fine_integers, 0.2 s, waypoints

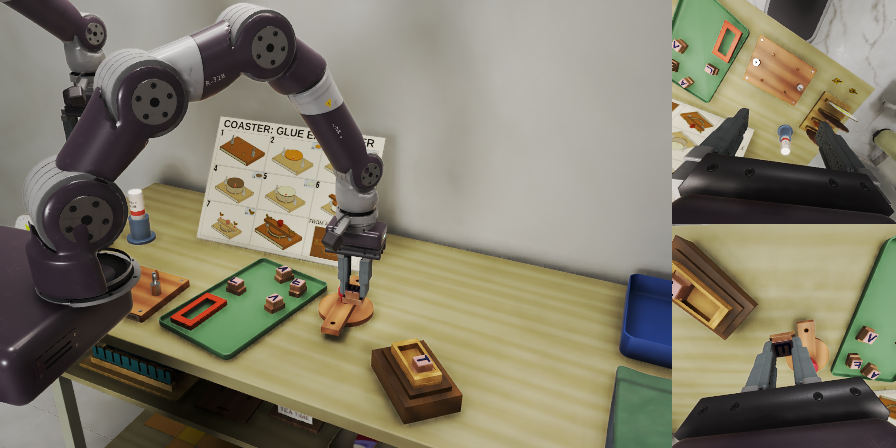R 398 -453 126, 1 0 -100, -3 100 0, 25. L 443 74 297, 0 0 -100, -20 98 0, 94. Base. Camera -508 -716 715, 85 28 -44, 32 -95 1
39800,-45342,12645,-465,31357,29,2451,44321,7379,29707,3142,-31231,13,9400,0,0,0

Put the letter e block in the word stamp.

37437,-49496,12834,-4917,31026,-73,0,44324,7376,29706,3142,-31231,10,9400,-16,13,0
